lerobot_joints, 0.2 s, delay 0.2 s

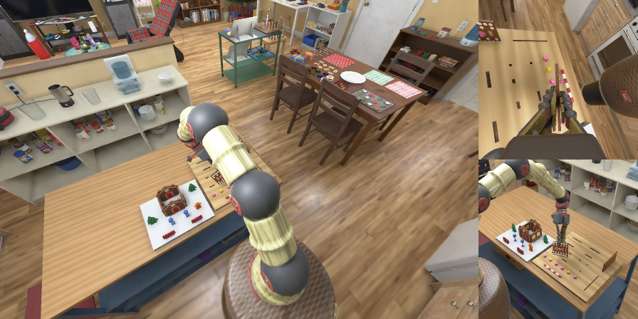R joints 2 41 24 73 -23 73 115, 578 -119 1011, -48 -35 -80, -87 31 38, 5. Torso joints 361. Base. Camera 43 147 1846, 50 -36 -78, -58 -81 0
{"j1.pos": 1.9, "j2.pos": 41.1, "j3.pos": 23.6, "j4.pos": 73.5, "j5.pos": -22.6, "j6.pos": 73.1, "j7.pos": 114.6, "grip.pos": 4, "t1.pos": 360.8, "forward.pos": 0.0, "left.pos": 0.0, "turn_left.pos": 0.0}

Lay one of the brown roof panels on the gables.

{"j1.pos": -5.3, "j2.pos": 43.4, "j3.pos": 22.6, "j4.pos": 72.2, "j5.pos": -26.3, "j6.pos": 77.9, "j7.pos": 105.1, "grip.pos": 0, "t1.pos": 360.8, "forward.pos": -0.1, "left.pos": -0.2, "turn_left.pos": 0.0}
